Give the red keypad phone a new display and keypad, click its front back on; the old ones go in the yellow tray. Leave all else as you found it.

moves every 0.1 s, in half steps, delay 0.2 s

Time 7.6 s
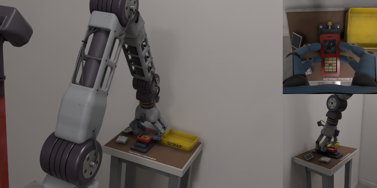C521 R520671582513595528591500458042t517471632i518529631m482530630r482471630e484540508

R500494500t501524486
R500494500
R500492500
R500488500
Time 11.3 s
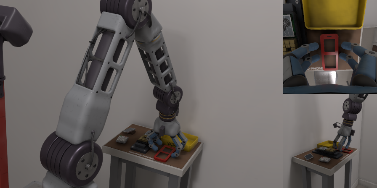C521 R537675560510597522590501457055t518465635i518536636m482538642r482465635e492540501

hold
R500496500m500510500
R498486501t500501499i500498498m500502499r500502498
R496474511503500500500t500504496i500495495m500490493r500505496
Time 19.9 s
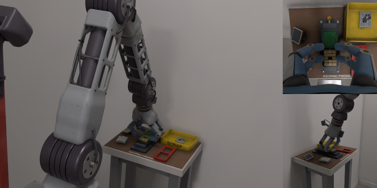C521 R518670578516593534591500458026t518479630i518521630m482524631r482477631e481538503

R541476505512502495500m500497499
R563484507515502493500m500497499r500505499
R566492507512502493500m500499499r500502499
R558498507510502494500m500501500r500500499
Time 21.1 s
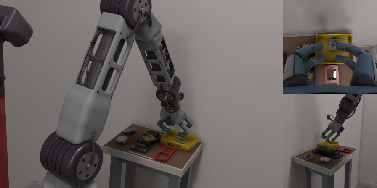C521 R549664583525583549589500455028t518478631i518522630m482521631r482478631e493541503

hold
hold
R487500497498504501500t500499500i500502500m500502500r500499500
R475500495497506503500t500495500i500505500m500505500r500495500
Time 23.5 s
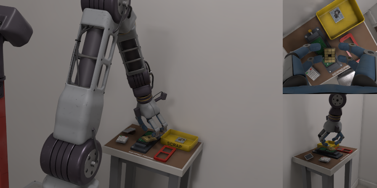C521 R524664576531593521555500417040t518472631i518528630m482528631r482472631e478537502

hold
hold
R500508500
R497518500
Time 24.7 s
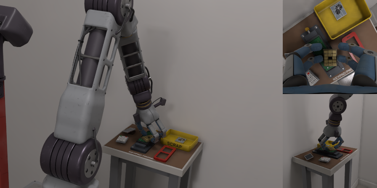C521 R524670576531593521555500417033t518477631i518525630m482525631r482475631e480539507

Rt500500499i500497499m500495498r500505498
hold
Ri500497499
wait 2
R500494500
R500488500
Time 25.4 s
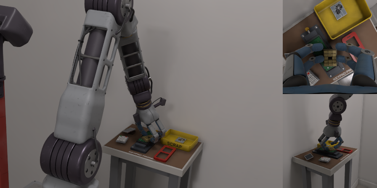C521 R524670576531593521556500417028t518477630i518521629m482524630r482476630e480539507

R503482500502496499500m500495498
R508480501503490497500t500501500i500499500m500494498r500505498
R519482505506482498500t500502499i500498499m500493497r500506497
R530486508507474496500t500502499i500497499r500507497
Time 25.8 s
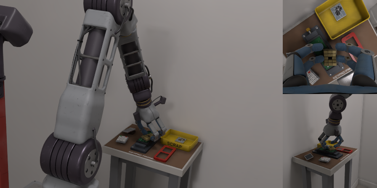C521 R524668576531592522557500418027t518477630i518521629m482524630r482476630e480538504

R542490509510470494500t500502499i500497499m500492497r500508497
R546494508512468493500i500498499
R538498508508474494500t500499502i500504503m500498501r500502501
R526498507506484495500
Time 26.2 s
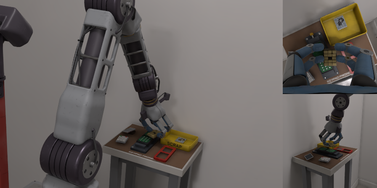C521 R531665578529590533572503430022t518480629i518518628m482524630r482476630e483538502

R519498505505488496500
R518500503503490497500m500497499r500503499
R517500504503490497500m500497499
R517500504505490496500
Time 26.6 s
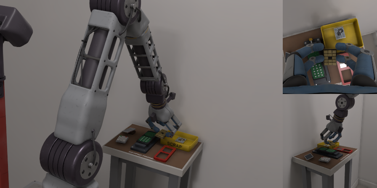C521 R536664580527587540580503440027t518478631i518522631m482523632r482477632e486538502

R517498504505490496500
R517500504503488497500m500496499r500504499
R521500503505488496500m500496498r500504498
R522498505505490496500
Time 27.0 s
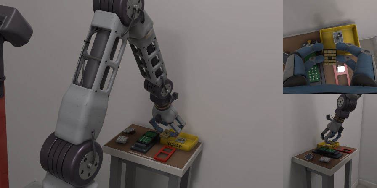C521 R540664581527586544584502445028t518478631i518522631m482523632r482477632e488539502

R522498505505490496500
R524498506506490495500m500495498r500505498
R526498507505492493500
R531496506502494496500
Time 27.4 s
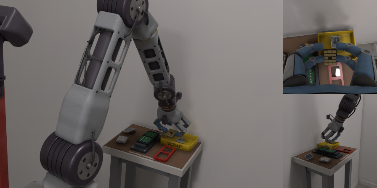C521 R545664582525584548587501451028t518478631i518522631m482523631r482477631e491540502

R525498505502496499500m500494497r500506497
R513498503
hold
hold
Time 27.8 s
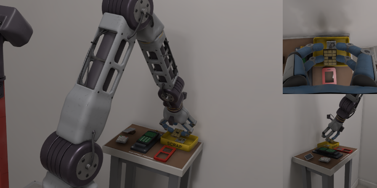C521 R550664583525582551589500455028t518478631i518522631m482523631r482477631e493541503

Rm500493497r500507497
R500502500497500503500
R501506502491500505500
R501510502488500507500
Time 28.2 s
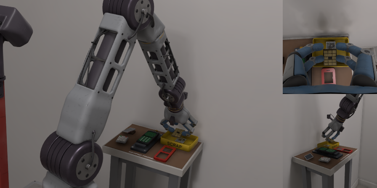C521 R550664583525583550589500455028t518478631i518522631m482523631r482477631e494541503

R503512500486500509500
R504514499484502508500m500492496r500508496
R504524499487502506500
R502536499
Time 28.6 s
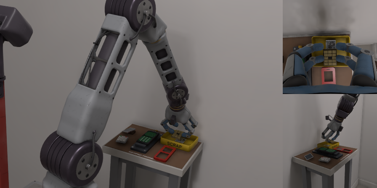C521 R550666583520589542589501455028t518478631i518522631m482523631r482477631e495543506

R500536497m500491496r500509496
R500526500t500498500i500502500m500492496r500508496
R500516500t500495500i500505500m500496497r500504497
Rt500493500i500507500m500500497r500500497
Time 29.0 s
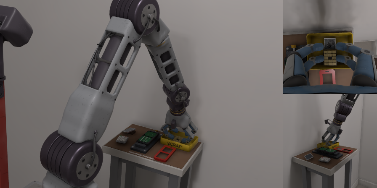C521 R551673583519590539589501454028t518478631i518522631m482523631r482476631e498545510

R500502500t500494500m500501497r500499497
Rm500502498r500498498
Rm500503499r500497499
Rm500504502r500496502
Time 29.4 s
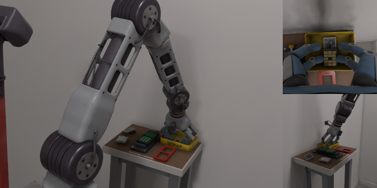C521 R551674583520590539589501454042t518471631i518529631m482524628r482476628e499546510

Rm500504503r500496503
hold
hold
R500492500
R500484500t500503500i500499500m500499500r500501500
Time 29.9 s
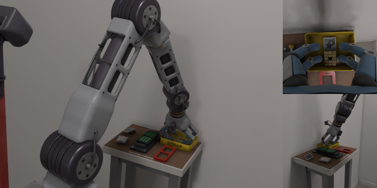C521 R551674583520590539589501454043t518470631i518529631m482529631r482471631e499546510

R496474501497502500500i500498499
R490468503496504498500t500505499i500495498m500495498r500505498
R476474509493508498500t500502500i500498500m500498500r500502500
R466486515490514498500t500501499i500497499m500497499r500503499
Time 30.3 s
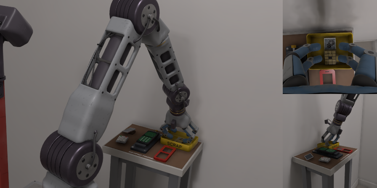C521 R550670583520590538588500453039t518473631i518528631m482528631r482472631e496544508

R460492521489516496500t500498501i500500501m500500501r500500501
R455494522488518495500t500499500i500498500m500498500r500502500
R442496527486520493500i500501501m500501501r500500501
R429498533485524492500
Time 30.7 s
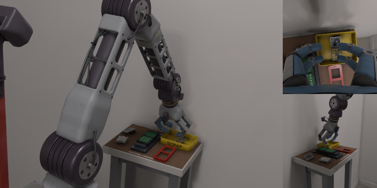C521 R543667586525592530584495446036t518474631i518525630m482526630r482474630e490543510

R419498537485524492500r500499500
R414500541487524490500
R408504543487524490500
R408508543488522489500
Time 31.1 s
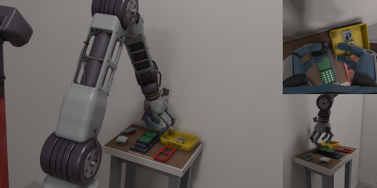C521 R527666592534593516574484434036t518474630i518526631m482526631r482474631e480545518

R417508538491518492500
R429508531493512495500
R447508524496506498500
R464506517499502498500
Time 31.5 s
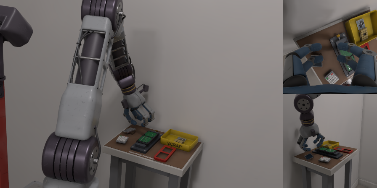C521 R509668600542591503562474426036t518474630i518526631m482526631r482474630e472549528

R481506508
hold
R500500500
hold
